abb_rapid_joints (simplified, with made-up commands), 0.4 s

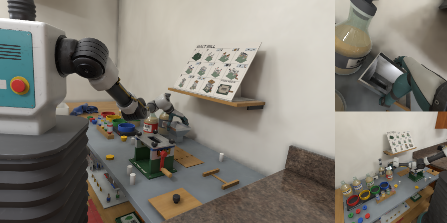R joints 43 23 43 -19 -57 55, 598 -560 90, 8 -13 -99, 50 -85 15, 96, tips 16 -13 121, 21 114 119, 4 112 122, -13 112 118, -28 105 102. Torso joints 418. Base. Camera -671 -370 471, 97 -10 -22, -8 -99 8
MoveAbsJ [43.5,22.6,43.2,-19.4,-57.3,54.6], v10, fine, tool0;
g_MoveTo 96.0;
Set_thumb [16.1,-13.4,120.6];
Set_index [20.7,114.4,118.7];
Set_middle [3.6,111.9,122.2];
Set_ring [-12.7,112.4,118.4];
Set_little [-28.1,105.3,101.6];
Set_torso [418.3];
Set_base [0.0,0.0,0.0];

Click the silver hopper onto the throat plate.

MoveAbsJ [43.1,23.1,47.5,-18.5,-60.8,53.1], v50, fine, tool0;
g_MoveTo 95.4;
Set_thumb [13.4,-1.4,123.6];
Set_index [20.2,99.9,123.6];
Set_middle [4.0,101.0,124.0];
Set_ring [-11.7,106.7,120.3];
Set_little [-28.2,105.5,101.6];
Set_base [-0.1,0.1,0.0];
